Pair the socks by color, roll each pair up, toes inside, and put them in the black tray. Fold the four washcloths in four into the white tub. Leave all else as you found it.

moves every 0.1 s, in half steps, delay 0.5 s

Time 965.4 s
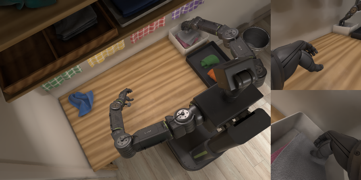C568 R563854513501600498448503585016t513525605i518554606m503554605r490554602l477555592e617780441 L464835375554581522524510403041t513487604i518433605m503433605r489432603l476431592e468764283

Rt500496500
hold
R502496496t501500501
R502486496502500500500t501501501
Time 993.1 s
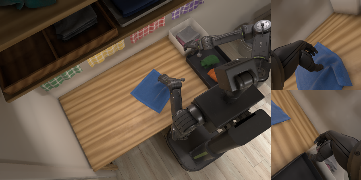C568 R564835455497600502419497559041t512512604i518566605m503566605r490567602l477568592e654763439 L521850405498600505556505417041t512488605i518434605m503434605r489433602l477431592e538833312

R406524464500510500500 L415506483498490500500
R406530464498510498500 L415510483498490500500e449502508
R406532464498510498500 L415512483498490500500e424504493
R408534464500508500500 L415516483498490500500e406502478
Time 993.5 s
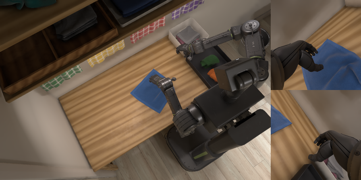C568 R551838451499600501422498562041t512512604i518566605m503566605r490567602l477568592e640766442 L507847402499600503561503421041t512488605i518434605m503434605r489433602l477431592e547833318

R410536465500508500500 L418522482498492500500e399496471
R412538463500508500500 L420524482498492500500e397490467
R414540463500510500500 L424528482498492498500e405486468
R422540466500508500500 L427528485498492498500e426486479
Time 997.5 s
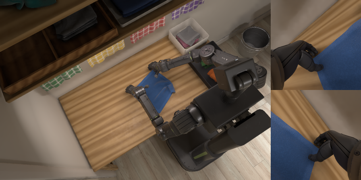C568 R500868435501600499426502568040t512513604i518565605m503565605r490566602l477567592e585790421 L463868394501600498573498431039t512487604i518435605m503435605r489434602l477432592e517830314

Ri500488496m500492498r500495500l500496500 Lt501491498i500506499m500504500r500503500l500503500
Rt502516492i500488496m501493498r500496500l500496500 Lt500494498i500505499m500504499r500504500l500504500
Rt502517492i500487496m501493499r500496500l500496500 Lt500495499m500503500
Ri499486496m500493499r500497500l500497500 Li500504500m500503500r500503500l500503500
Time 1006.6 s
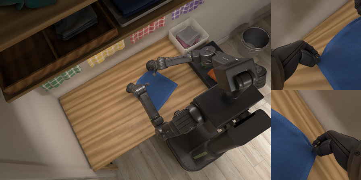C568 R495861434501600499422502562000t512539601i520547606m503547605r489541602l477543592e586792420 L465857393501600499573498431002t514466603i518450605m504451605r489456602l477455592e517830313

R518500504 L513500506500502500500
R533500510500504502500e528498520 L526500515500504500500
R552502519500508502500 L539500529502508502500e499500508
R564502524500510502500 L548500538502512502500e489496507
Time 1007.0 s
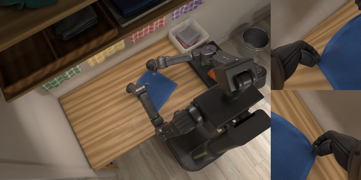C568 R496857434501600499422502562000t512540602i519548606m502547605r489540602l477542592e586791421 L465857393501600499573498431002t514466603i518450605m504451605r489456602l477455592e517830313

R567504528500510500500 L549502544502512500500e488496513
R565504528502510500500i498480491 L545504546502512500500
R561502530502512500500 L540504547502512500500
R555502529502512500500i498480491 L536502549502514500500e492494529
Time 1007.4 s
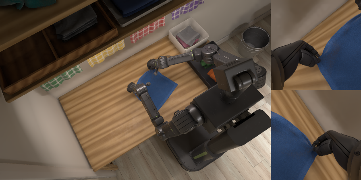C568 R497857434501600499422502563000t512540602i519548606m502547606r489540602l477542592e588791422 L466858394501600498572498431002t514466603i518450605m504451605r489456602l477455592e517830314

R551502528500512502500 L534500551502514500500e480490530
R547502530502512502500 L530502552502512502500e480490532
R542500535502510502500 L523500557504512502500e485490540
R535500541502510502500 L518500563504512502500e480486546
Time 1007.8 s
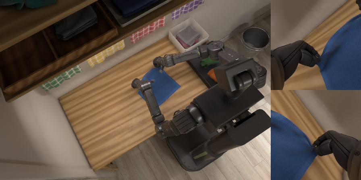C568 R509858440500600500427500568000t511540602i518548606m502547606r489540602l477542592e598792428 L475858402500600499567499425002t514465603i518450605m504451605r489456602l477455592e516830316

R528500548502510502500 L512500566504512500500e472480549
R520502551504512500500 L506500567504510500500e475476553
R510502550504510500500l500499500 L496500566504510502500e481476554
R500500546504510502500 L490500563504510502500e477472554
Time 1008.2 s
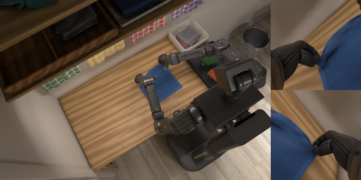C568 R518859446499600500432499573000t511539602i519548606m502547606r489540602l477542592e606792431 L480859412499600500561500420002t514465603i518450605m504451605r489456602l477455592e514829321

R492500545 L482500560504508502500e470468551
R488500545504506502500 L479500558504508502500e473466551
R484502548 L475500557504506500500e481466554
R480502550504504502500 L475502557504506500500e481462556
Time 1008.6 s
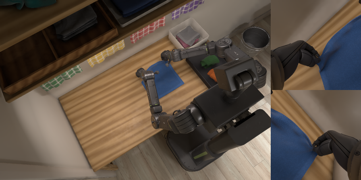C568 R522859454498600502437497577000t511539602i519548606m502547606r489540602l477542592e610792432 L481859424499600502555502417002t515465603i518450605m504451605r489456602l477455592e510826329

R477502552 L475502553504506502500e477458554
R476502547504502502500 L474502549504506502500
R479502538504502502500 L477500539
R484500528 L482498528504502500500
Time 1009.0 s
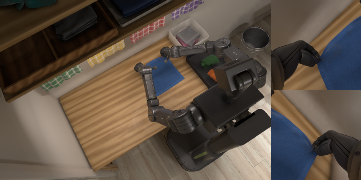C568 R521860462497600503440496580000t511539602i519548606m503547606r489540602l477541592e608791432 L478860434497600503551504414002t515465603i518450605m504452605r489456602l477455592e506820338

R492500515 L492498515
L497498506
hold
R502498498
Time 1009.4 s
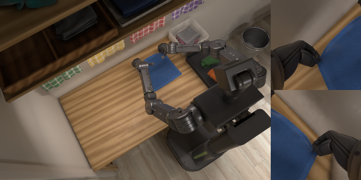C568 R516861472496600505441494580000t511539602i519548606m503547606r489540602l477541592e600791429 L473861445497600505547506412001t515465603i518450605m504452605r489456602l477455592e502814347

hold
hold
hold
hold
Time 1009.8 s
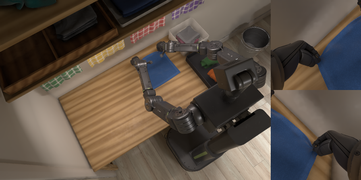C568 R514861475496600506441493581000t511539602i519548606m503547606r489540602l477541592e595791427 L471861448497600506547507412001t515465603i518450605m504452605r489456602l477455592e502811351

R502496496 L500498496
hold
hold
R502498496
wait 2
R507490495 L505490495
R509480491 L509480489
R514468486500498500500 L514470484500498500500
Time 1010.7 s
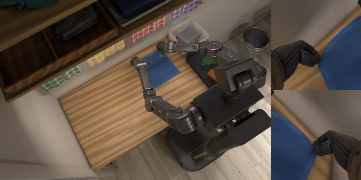C568 R514861475496600506441493581000t511539602i519548606m503547606r489540602l477541592e595791427 L471861447497600506547507412001t515465603i518450605m504452605r489456602l477455592e502811351

R519462480 L517462478
R519460474 L520462472500498500500
R520462470500498500500e536482521 L520464468
R521466464e536484519 L523468465
R523470463e536486517 L523470463
R525478459 L523476459
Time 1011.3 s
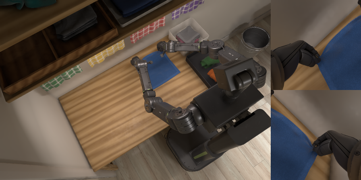C568 R515858474496600506441493581000t511539602i519548606m503547606r489540602l477541592e599790429 L472858446497600506547507412001t515465603i518450605m504452605r489456602l477455592e501812349

R527482459 L525482459
R528488457 L526486457
R528490455 L528492457
R526494455 L526494455
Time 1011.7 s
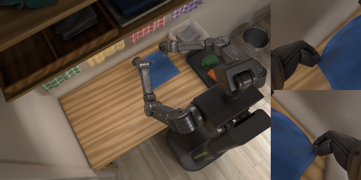C568 R518852469495600506440492580000t511539602i519548606m503547606r489540602l477541592e606787433 L475852441496600507548508413001t515465603i518450605m504452605r489456602l477455592e501815343

R526498455 L526498455500500500500
R526506457502500500500 L526504457502500500500
R526512457502500502500e522510499 L526512457502500502500
R525520459502500502500e521512497 L525520459502500502500
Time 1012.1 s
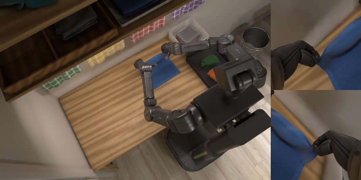C568 R523849462496600506440492580000t511539602i519548606m503547606r489540602l477541592e612787435 L480849434496600507548508413001t515465603i518450605m504452605r489456602l477455592e500818337

R525524459504500502500e519516494 L525526459504500502500
R523528461504500502500 L523528461
R523528461505500505500 L523528461506500503500
R523528461505500505500 L523526463506500503500
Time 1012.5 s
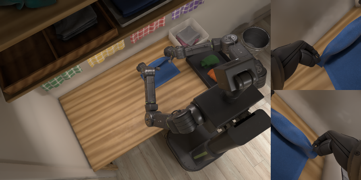C568 R527848455495600506440492580000t511539602i519548606m503547606r489540602l477541592e618788436 L484848427496600507548508413001t515465603i518450605m504452605r489456602l477455592e501821329

R523528463505500505500 L523528463508500503500
R523530463505500505500 L523530463508500503500e512506453
R521532464505500505500 L521532464508500503500
R518532468 L518532470
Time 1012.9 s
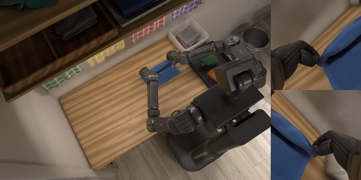C568 R532852448494599508440490580000t511539602i519548606m503547606r489540602l477541592e621791435 L488852420495599509548510413001t515465603i518450606m504452605r489456602l477455592e504824321

R515532474504500502500 L515532476
R512526481 L512526481
R508520487 L510522485
R505512493m501488494
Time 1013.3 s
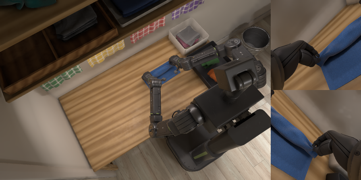C568 R535857442491599512441485579000t511539602i519548606m503547606r489540602l477541592e625795433 L492857414493599513548515413001t515465603i518450606m504451605r489456602l477455592e507826313

L503506494500500502500
hold
Ri498479490r500499500 L502500498
hold
